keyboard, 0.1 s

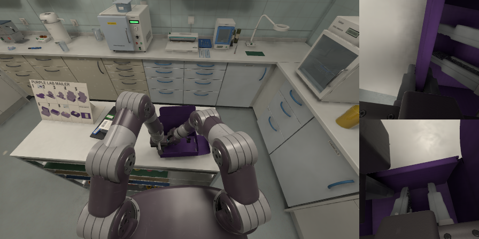R -95 787 451, -67 74 -1, -4 -1 100, 30. L -118 777 396, 1 100 0, 100 -1 4, 15. Base. Camera 816, 0 77 63, 100 0 0

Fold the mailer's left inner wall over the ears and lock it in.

R> a1 f3 x1 L> x15
